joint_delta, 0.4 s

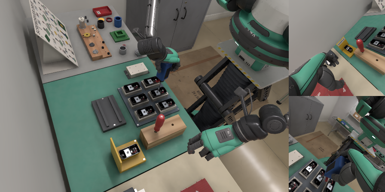R joints 95 29 -107 89 123 -105 -130, 375 -124 1000, -10 -7 -99, -98 -17 11, 36, tips 12 21 124, 22 71 125, 4 73 125, -14 66 122, -27 67 109. L joints 110 80 -120 129 59 -48 46, 444 238 1010, -1 -3 -100, -97 26 0, 54, tips 15 -12 124, 23 -81 125, 6 -81 126, -10 -40 66, -21 -40 59. Torso joints 347. Base. Camera 775 337 1584, -35 -49 -80, -89 45 11

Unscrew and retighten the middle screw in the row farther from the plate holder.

R491610513537579639704485t505541484i499477492m500486496r501497499l500500500 L499501499500499502500501t500501500i500500500l500500500 T501 B500500500
